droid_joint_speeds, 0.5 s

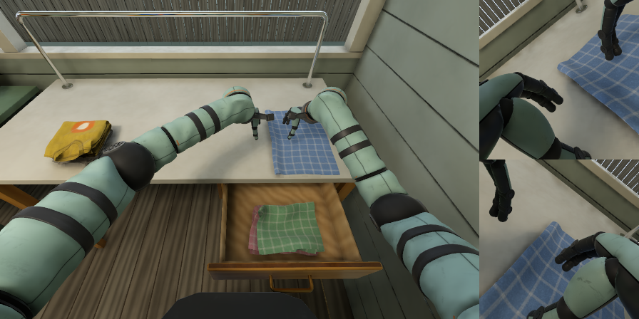R joints 53 25 -15 73 57 -84 49, 664 -169 902, 2 23 -97, 100 3 2, 63, tips 13 2 105, 18 77 106, 3 77 106. L joints 79 13 -57 51 61 -64 71, 662 -60 902, 0 -24 -97, -99 11 -3, 62, tips 13 -2 105, 18 -77 105, 3 -77 105. Torso joints 243. Base. Head 0 43. Camera 143 2 1363, 64 0 -77, 0 -100 0

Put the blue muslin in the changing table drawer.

[0.01, -0.01, -0.01, 0.00, -0.02, -0.01, 0.02, 0.22, 0.000, 0.000, 0.000, 0.000, 0.000, 0.000, 0.000, 0.000, 0.000, -0.02, 0.03, 0.01, 0.03, 0.00, 0.00, 0.00, 0.22, 0.000, 0.000, 0.000, 0.000, 0.000, 0.000, 0.000, 0.000, 0.000, 0.000, -0.003, -0.170, 0.003, 0.00, 0.00]
